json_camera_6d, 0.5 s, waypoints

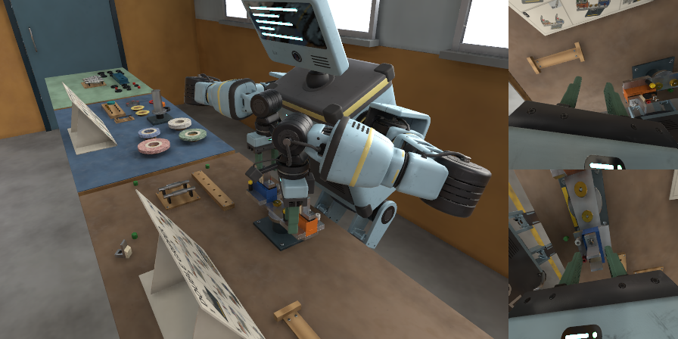R 40 -4 1100, 3 88 47, -86 26 -44, 43. L 82 115 788, 3 89 46, -4 -45 89, 43. Base. Camera 701, -3 -88 -47
{"right": {"position": [0.040, -0.004, 1.100], "rotation": [0.508, 0.391, -0.767, -0.861, 0.257, -0.439], "gripper": 0.043}, "left": {"position": [0.082, 0.115, 0.788], "rotation": [-0.999, 0.043, -0.026, -0.043, -0.455, 0.890], "gripper": 0.043}, "base": [0.000, 0.000, 0.000]}

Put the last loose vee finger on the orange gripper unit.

{"right": {"position": [-0.021, -0.038, 1.100], "rotation": [0.604, 0.357, -0.713, -0.797, 0.299, -0.525], "gripper": 0.043}, "left": {"position": [0.082, 0.115, 0.788], "rotation": [-0.999, 0.043, -0.026, -0.043, -0.455, 0.890], "gripper": 0.043}, "base": [0.000, 0.000, 0.000]}
